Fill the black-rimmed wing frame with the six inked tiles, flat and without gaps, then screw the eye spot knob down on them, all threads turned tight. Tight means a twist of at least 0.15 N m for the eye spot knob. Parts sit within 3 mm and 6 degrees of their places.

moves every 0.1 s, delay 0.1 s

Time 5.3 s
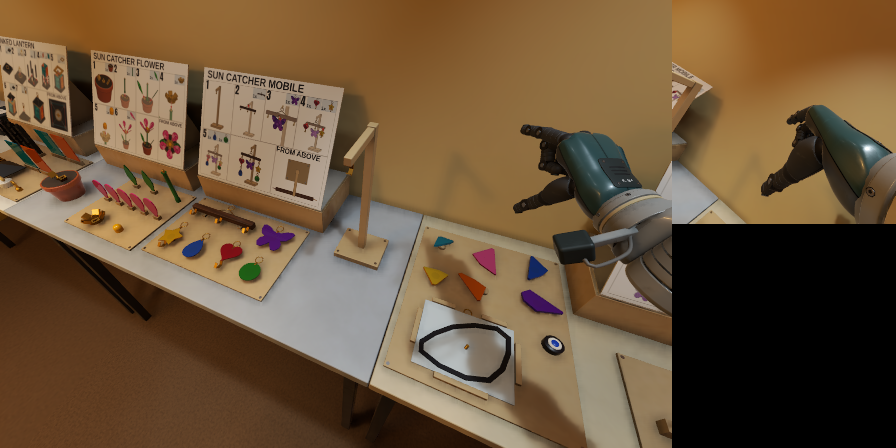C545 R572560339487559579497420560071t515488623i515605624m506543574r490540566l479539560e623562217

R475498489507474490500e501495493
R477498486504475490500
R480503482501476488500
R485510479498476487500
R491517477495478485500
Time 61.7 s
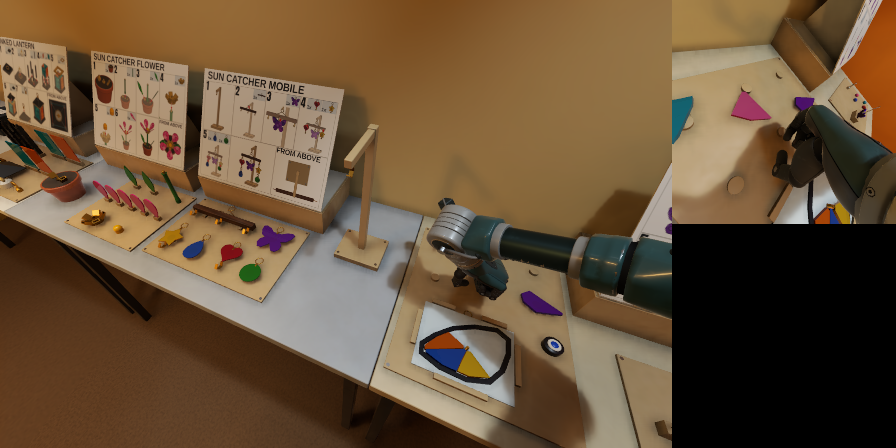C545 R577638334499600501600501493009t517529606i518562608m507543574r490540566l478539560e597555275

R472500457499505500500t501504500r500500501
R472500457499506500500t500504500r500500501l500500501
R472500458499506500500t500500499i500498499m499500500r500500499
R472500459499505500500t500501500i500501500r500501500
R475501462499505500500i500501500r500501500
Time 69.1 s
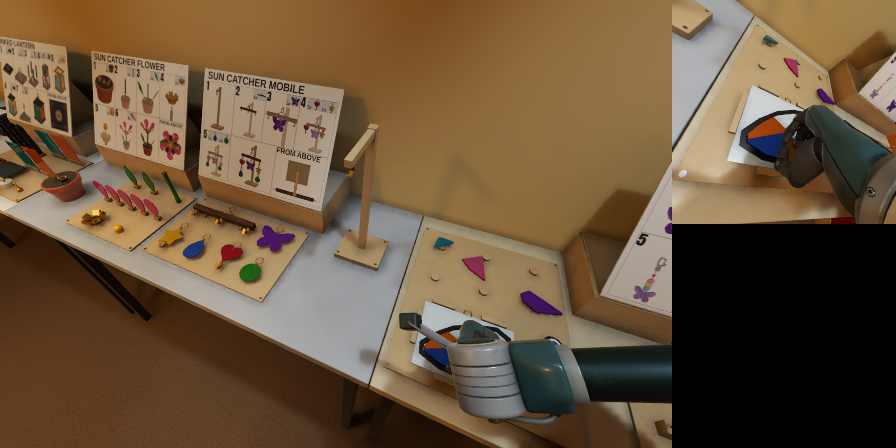C545 R557637297499600498564502577000t518537606i519557608m507543575r490540566l479539559e610547259

R499505501501500499500
R499507501
R499507500
R499506499
R499505500
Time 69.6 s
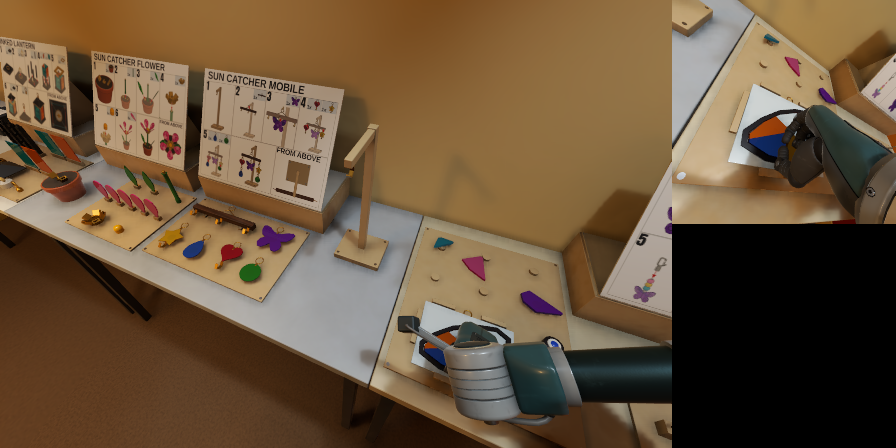C545 R557640298500600499564501577000t518537606i519557608m507543575r490540566l479539559e610549260

R500504500
R501502499
R503500498500501500500e505506492
R504499498500502500500e508507489
R504500499500503500500e507509490
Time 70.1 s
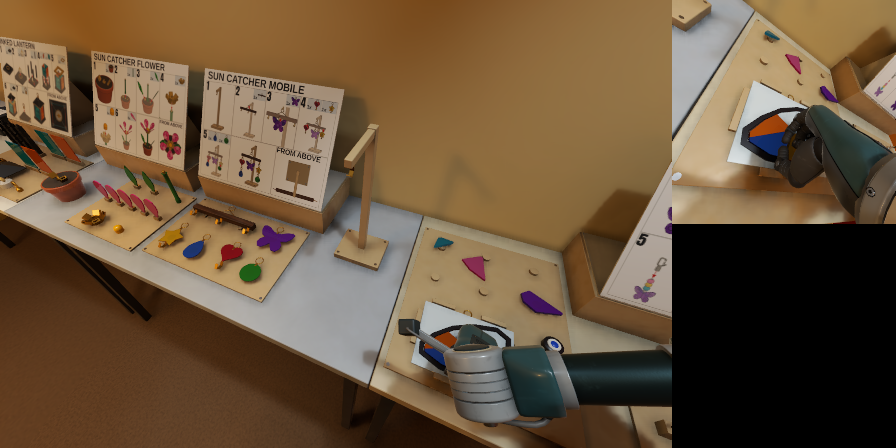C545 R558642297500600499564501577000t518537606i519557608m507543575r490540566l479539559e610551259

R503500500e507506491
R501500500500501500500e505503494
R500499499
R498497500
R497495500
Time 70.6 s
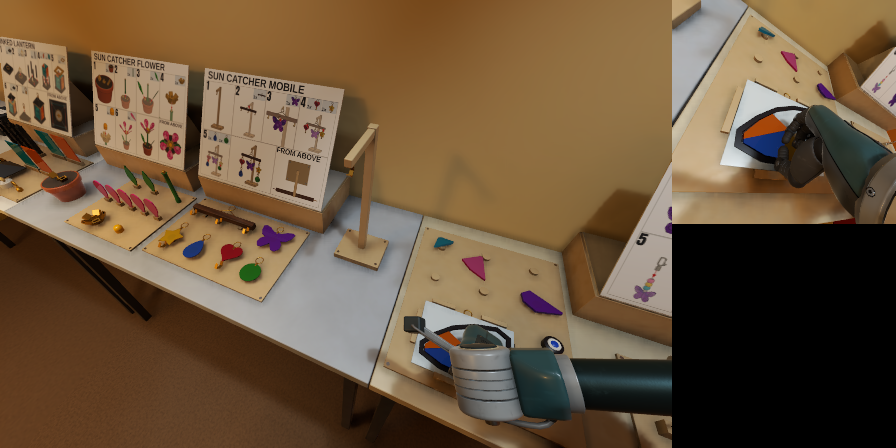C545 R560641297500600499566501575000t518537606i519556608m507543575r490540566l479539559e612554256

R498490501
R502486501
R506486502
R508488503
R506492503
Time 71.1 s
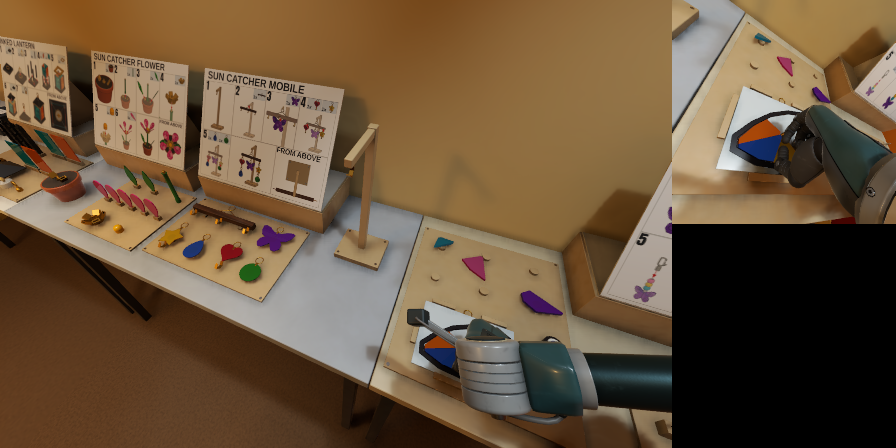C545 R561636298500600499566501575000t518537606i519557608m507543575r490540566l479539559e613550254

R504495502
hold
hold
hold
R499496499t500494501i499506500
R499493501500501500500t499489500i498511499
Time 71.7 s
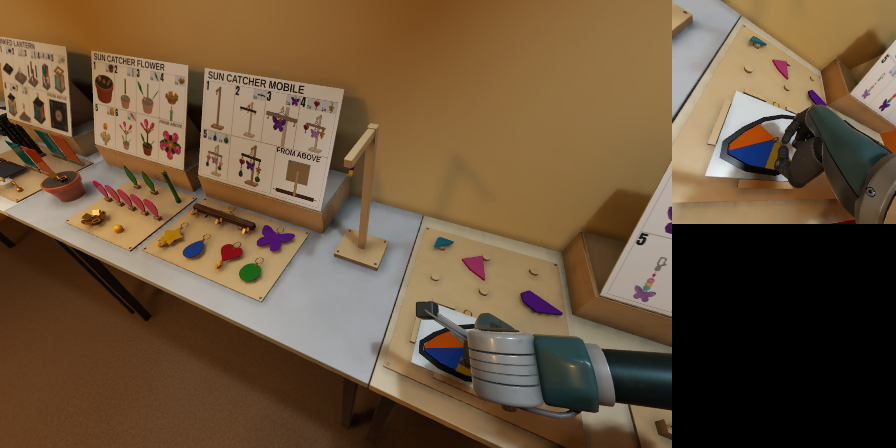C545 R563634299499600499566501575000t518537606i519557608m507543575r490540566l479539559e614548252

R502491507500503500500t499484500i498516499
R506492515500506500500t498486502i498516500
R512495527500512500500t498489502
R517499538500517500500t498494500i499506500
R520505545500519500500t499497499
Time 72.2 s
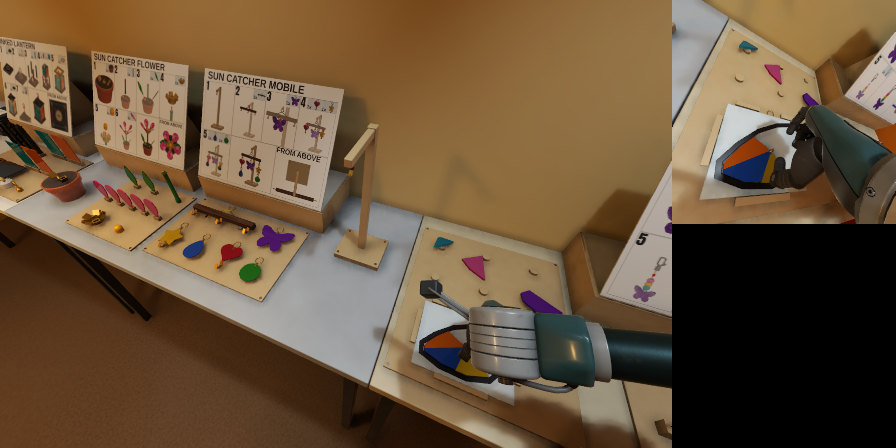C545 R566631306499600499573501568026t516519608i516576608m507543575r490540566l479539559e614546253

R522511548500520500500t501499499e485506526
R523513549501521500500e482510528
R523513549501522499500
R523511549500522499500
R522508548500521500500
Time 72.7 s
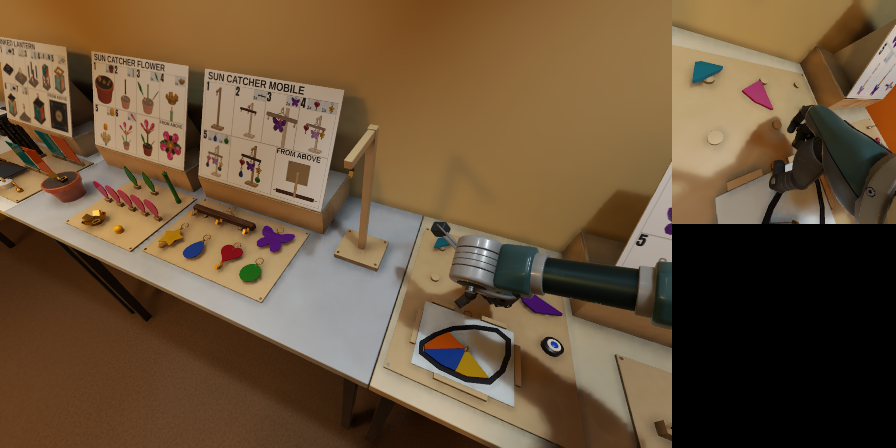C545 R579637331499600499593501536030t516516607i516579608m507543575r490540566l479539559e605551266

R519507543501518500500
R517505537501516499500
R512503527501512499500
R507502516501507499500
R503501507501503499500
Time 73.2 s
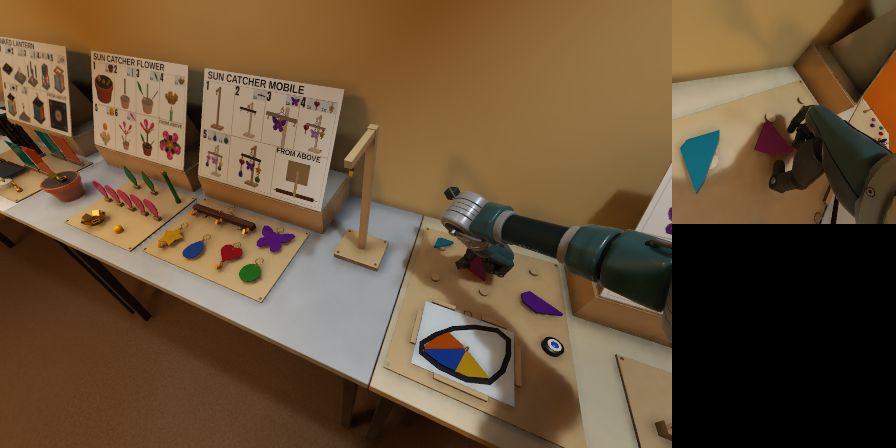C545 R589640352499600500600501505030t516516607i516579608m507543575r490540566l479539559e592558279

R501499502
R500499499500500500500
R499499499
hold
hold
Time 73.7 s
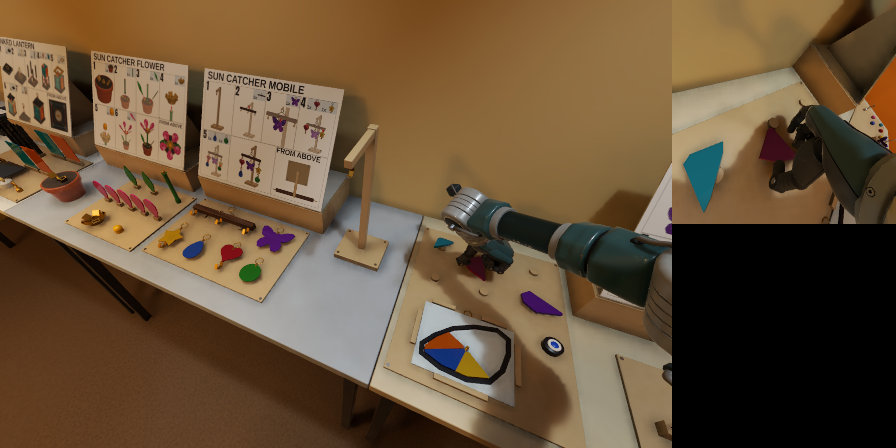C545 R590640354499600500600501502030t516516607i516579608m507543575r490540566l479539559e591560280

hold
R498501499
R498503499
R498505500
R498506500
R498507499
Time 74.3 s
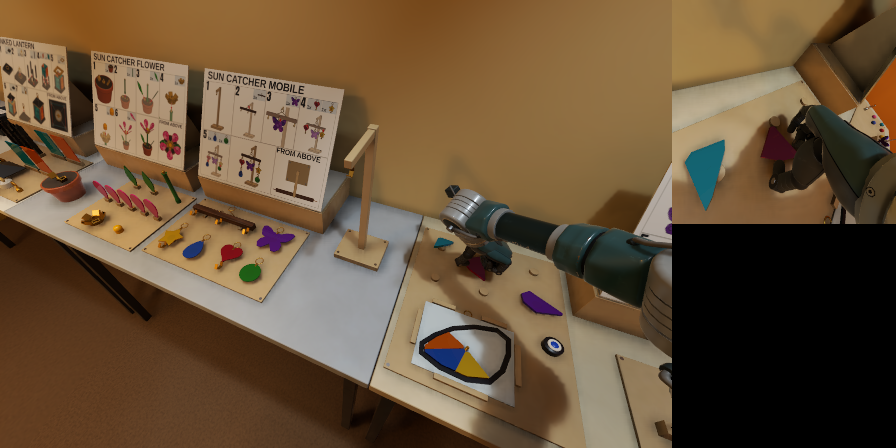C545 R589642354499600500600501502030t516516607i516579608m507543575r490540566l479539559e590560281

R499507499
R499505499
R499503500
hold
hold
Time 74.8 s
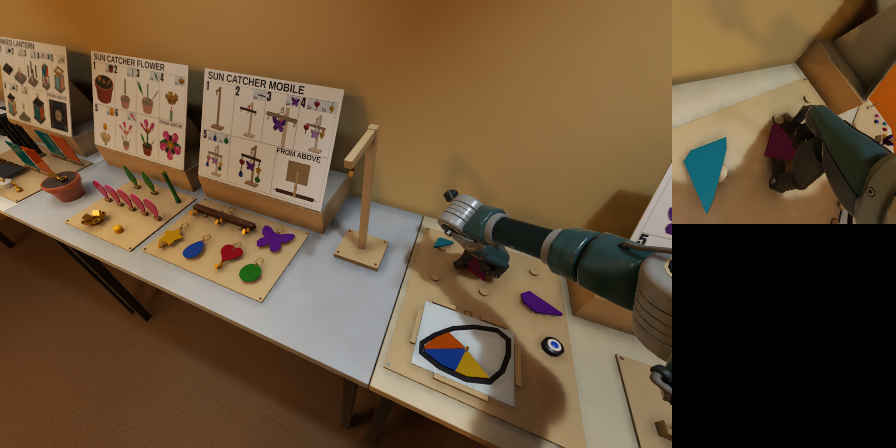C545 R589645354499600500600501502030t516516607i516578607m507543575r490540566l479539559e590562281

Rt500502500i500497501
Rt501505499i501495500
hold
R498502499i500495501
Rt500499500i500496501
R499502499500501500500i500496501
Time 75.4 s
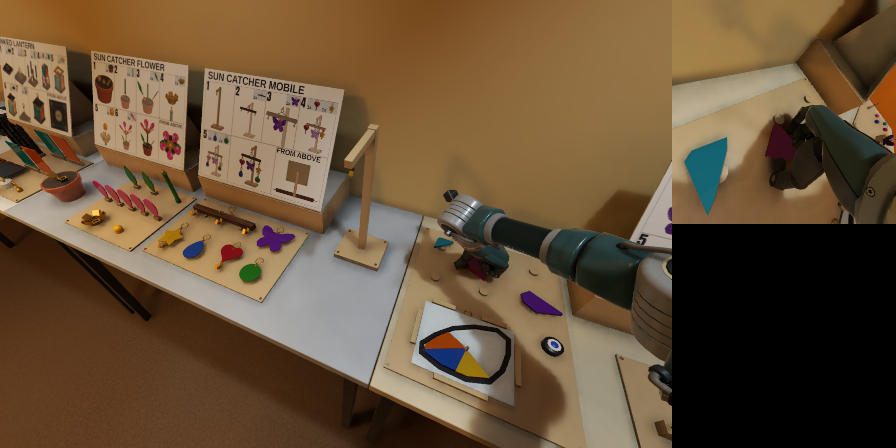C545 R590645354499600500600501502024t516519606i517574607m507543575r490540566l479539559e590562281

Rt500501500i500499500m500500499
Rt500504500i500498500m500500497r500500498l500500498
R498501499r500500497
R498498499t500504499i500497499m500500497l501500497
R499494498500498500500m500500497r500500497
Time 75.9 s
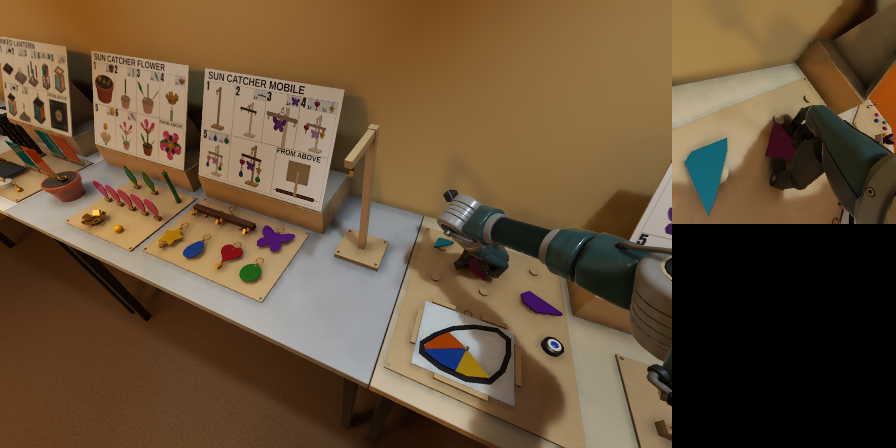C545 R590645354500600501600500502023t516519607i517572607m507543572r490540564l479539558e590562281

R498486492499493500500i501496499m500500497r500500497l501501498
R496479484499486500500i500497500m500500497l500500498
R492480472498474499500t500502500r500501498l500501498
R490485462498464499500m500501499
R488492454497457499500
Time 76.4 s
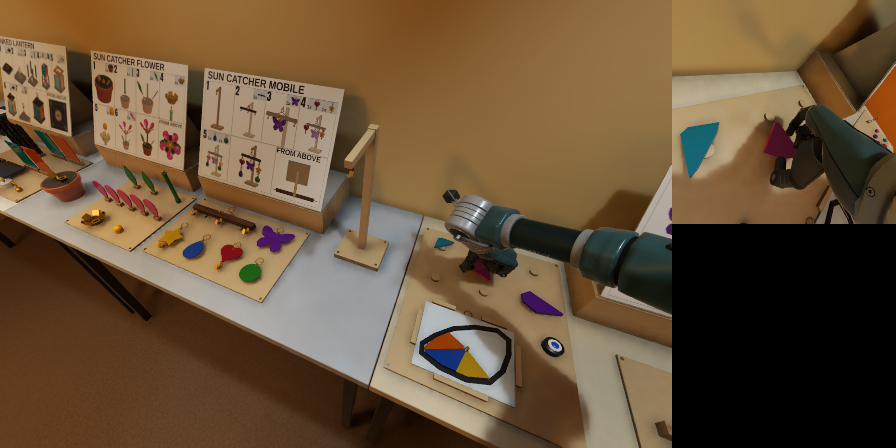C545 R588638347500600498597500523021t516521606i517572607m507543568r490540561l479540555e598555274

R487497451497454498500
R486500449497453497500t501503499i501496499
R485500449498453497500e531499441
R485500449498453497500t501504499m500500499r499501499e530513432
R486501449499453497500i501495499m500500498r499501498l500500499e525522426
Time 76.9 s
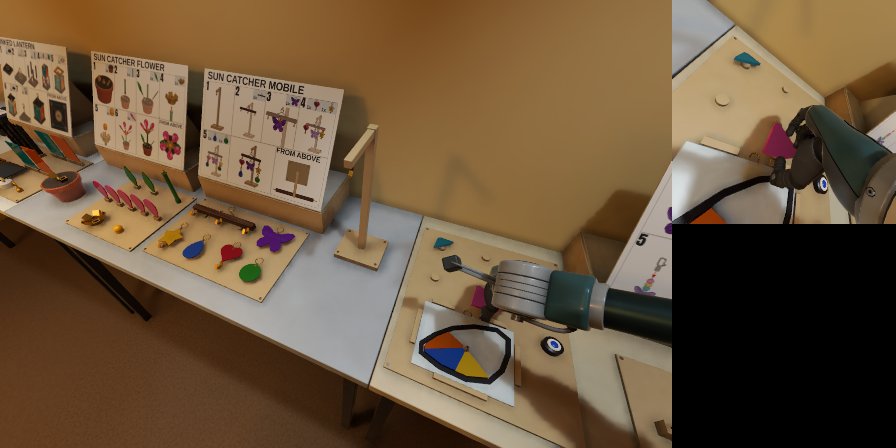C545 R582636322507600496548500587022t517521607i517571607m507544568r490541560l479540554e616548248

R489502454500458497500e517519431
R491504461500464497500t499504498m500500498e510515442
R493504473500474498500l500501499e504510459
R495502483500483499500e501505475
R497501491500492500500i500496499
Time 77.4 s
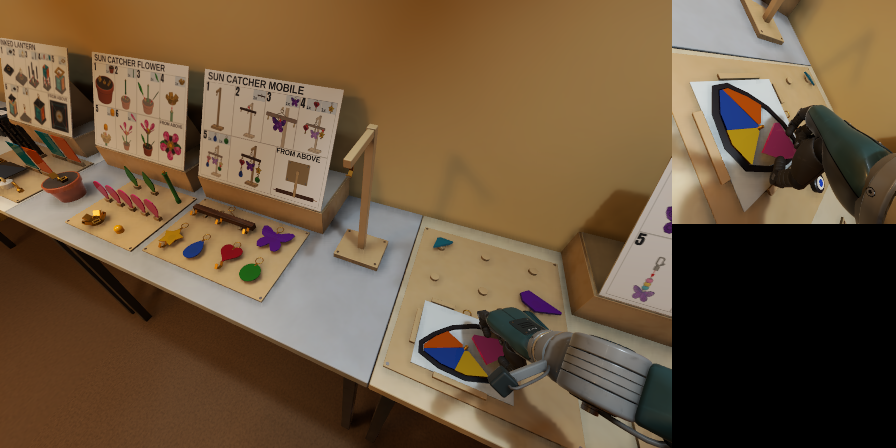C545 R576637301513599503480500598022t517521607i517571608m507544565r490542558l478541553e624557217

Rt500502499i500497499m500500501l501499501
Rm500500502r500500501
Rl501499502
Rm500500502r500499502
hold
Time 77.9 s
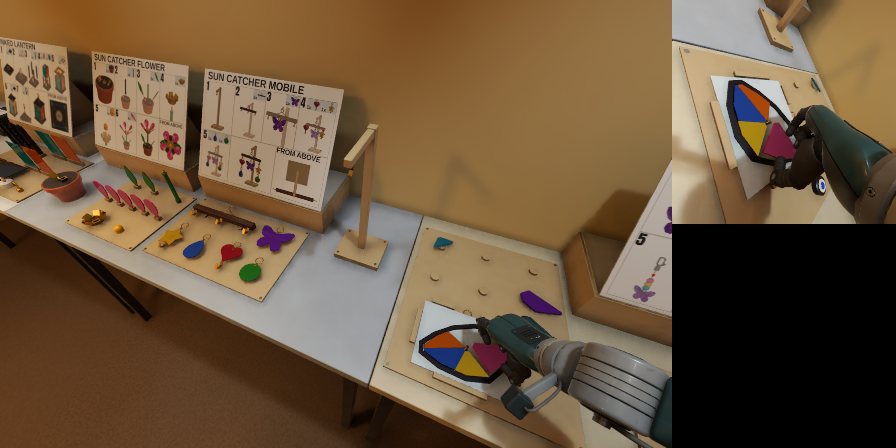C545 R576637299513599504473499596022t517521607i517571608m507544567r490542559l479540554e624557214

hold
R500500503495494502500
R500501506491490504500
R500502506494493504500
R499505502
R499507499t500503500i500498500
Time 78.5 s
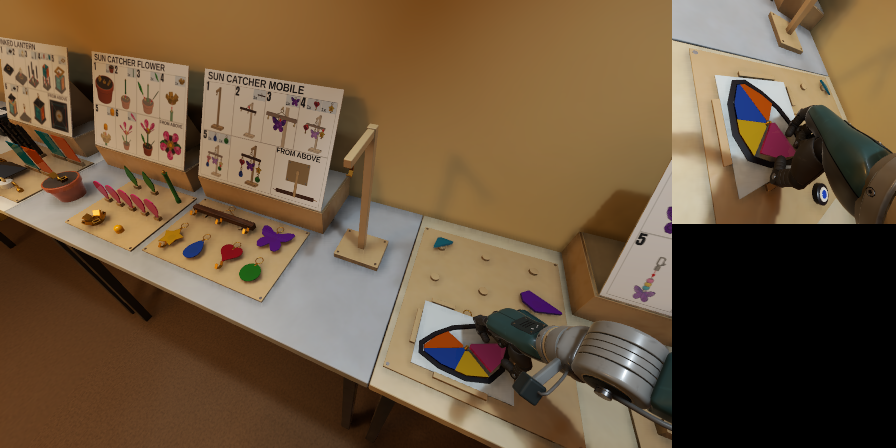C545 R576638300509600497465506593019t517522606i517569607m507544568r490541560l479540555e624554218

R498507499
R498507500t501500500i500500501m500499507r500499506l500499505
R499507500t501500500i500502500m500500506r500500503l500499502
R499506500m500500505r500500502l500500502
R499504499t500501500r500500502l500500502
